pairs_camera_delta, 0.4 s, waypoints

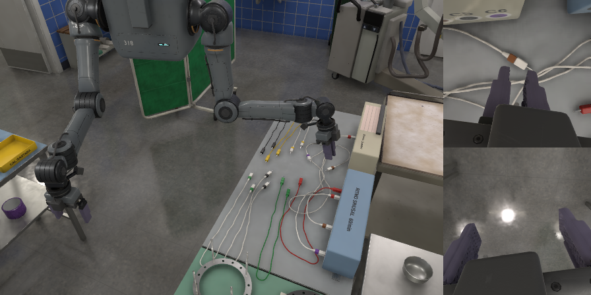R -495 228 1142, 3 76 65, -98 -10 17, 94. L 435 28 1372, 27 84 47, -64 52 -57, 19. Base. Camera 996, -3 -76 -65

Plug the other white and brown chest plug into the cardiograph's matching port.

R: position x=+0 y=+0 z=+0 | L: position x=+2 y=-7 z=-6 rotation rx=+1.5 ry=+11.0 rz=+11.5 | base forward=+0 left=+0 turn_left=+0.0
